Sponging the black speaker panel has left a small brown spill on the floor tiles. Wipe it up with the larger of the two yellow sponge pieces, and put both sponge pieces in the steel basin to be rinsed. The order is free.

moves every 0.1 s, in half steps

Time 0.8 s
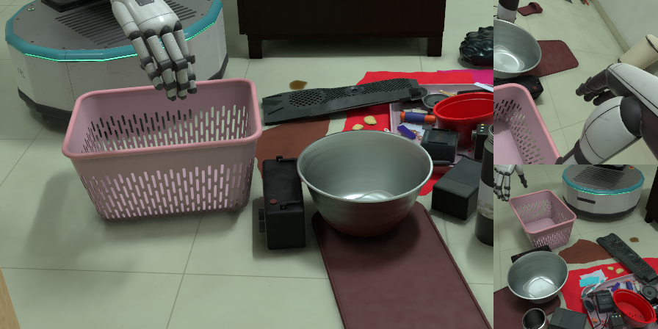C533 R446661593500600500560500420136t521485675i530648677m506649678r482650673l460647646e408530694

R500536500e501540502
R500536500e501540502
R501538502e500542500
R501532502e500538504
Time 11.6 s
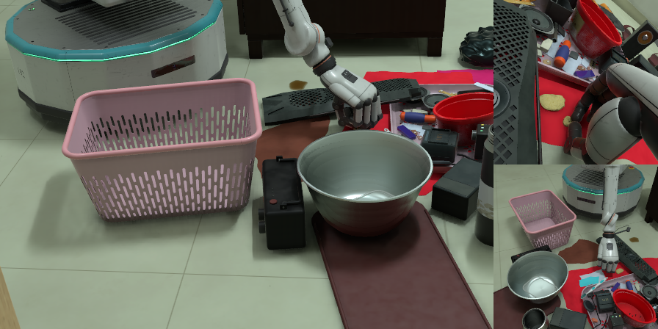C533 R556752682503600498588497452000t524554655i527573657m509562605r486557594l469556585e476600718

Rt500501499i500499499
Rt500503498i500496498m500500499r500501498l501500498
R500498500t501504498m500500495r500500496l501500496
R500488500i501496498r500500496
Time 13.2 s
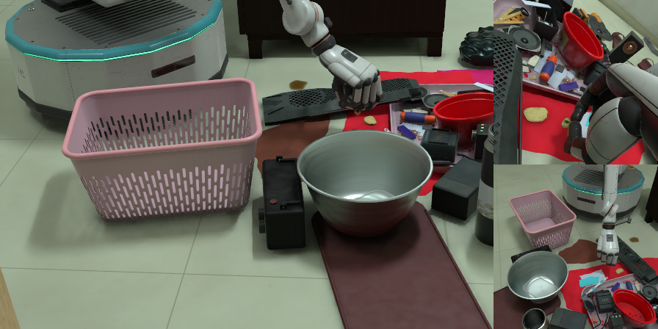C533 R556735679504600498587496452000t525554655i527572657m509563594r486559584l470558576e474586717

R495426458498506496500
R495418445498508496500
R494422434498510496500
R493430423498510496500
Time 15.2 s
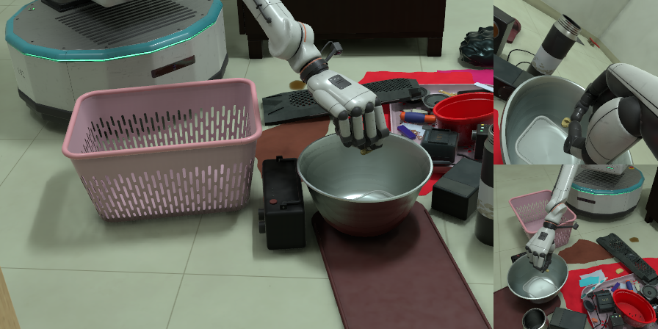C533 R548715590519596479562472427000t525554655i527572657m509563594r486559584l470558576e455604690

R497584490492500493500
R498570496493500495500
R500554500495500494500
R500538500496500496500
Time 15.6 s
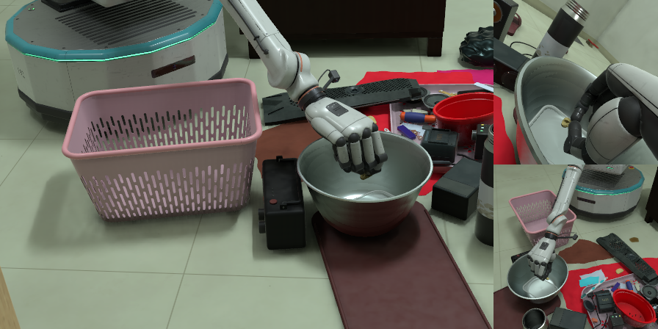C533 R548729589522595476561467428000t525554655i527572657m509563594r486559584l470558576e453622691

R498530501496500497500
R500514500t500500499i500502499m500500502r500499502l501499502
Rt500493499i498512500m500500503r500498506l501498506
Rt500488500i498514500m500497507r499500506l500499505
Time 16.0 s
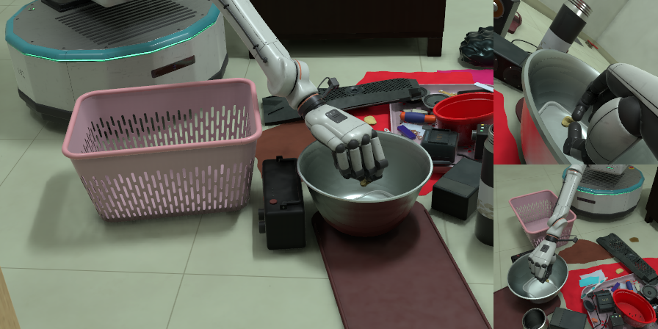C533 R548732588523594475561466428000t525550654i526580656m509563597r486558589l470556580e452629692

Rt500489501i498515500m500498507r499501505l500500504
Rt500494500r500500503l500500503
Ri499504500m500501503
Rm500501503r500499502l501499502
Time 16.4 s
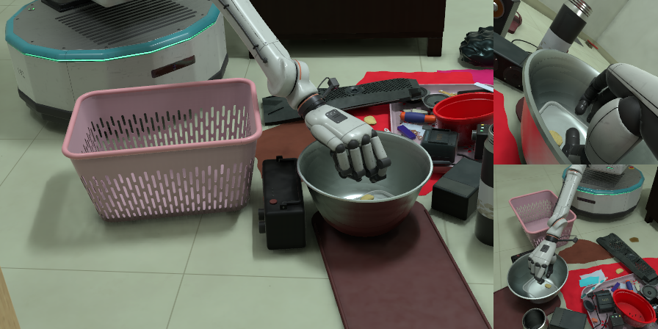C533 R548732589523594475561466429013t525542655i525591656m509561604r486558592l469556584e452629692

hold
Rr500499501
hold
hold
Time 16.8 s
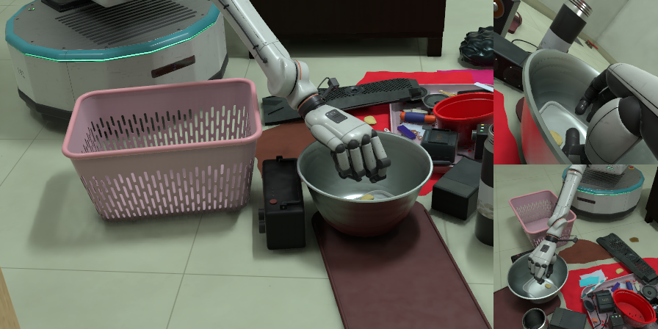C533 R548732589523594475561466429014t525542655i525591656m509561605r486557594l470555585e452629692

R500482500i500501500
R500460500501500502500t500498500i500502500
R502428499504500503500
R502410504504500504500t499497500i499502500
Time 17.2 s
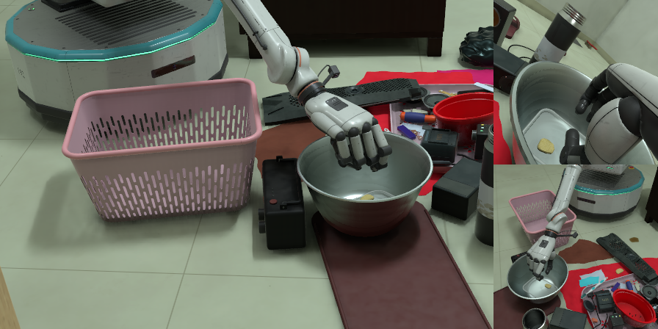C533 R548722588522594476561467428016t524540655i525593656m509562605r486557594l470555585e454618690

R504396516503496505500t499497500i499503500
R505398538501490506500i500502500
R509418563500484509500t499494500i499506500
R513444585501478511500t500498500i500501500
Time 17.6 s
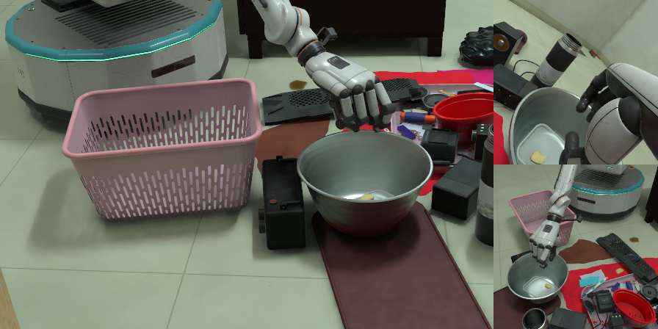C533 R549702598520595476569469434024t523535654i524599657m509562605r486557594l470555585e455591691

R517472597503474510500t499494502i499505502
R515490602503472510500t500498500i500501500
R514502605504470509500t496494507i498507507
R512504601506470508500t498497506i500502500
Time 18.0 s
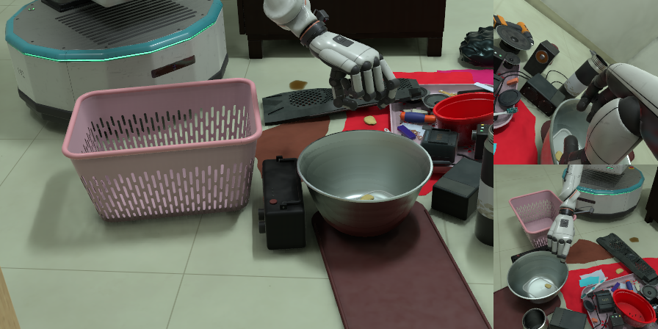C533 R553700618518596480583474450032t521530659i522604662m509562605r486557594l470555585e457579697

R513510603506470508500t497495509i499506509
R512514601506470508500t500498505i499502504
R512522604509468509500t499496508i499507513
R512526601509468509500t502494507i500501502
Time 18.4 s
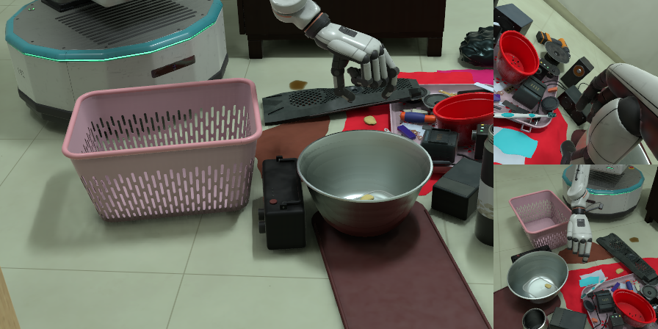C533 R556704640515598487593481469040t520524669i521610672m509562605r486557594l470555585e459574701

R513534603510466511500t502499505i501500507
R512540601508466512500t501498505i500501505
R512546601508466512500t497499504
R515550598506468513500i500503502
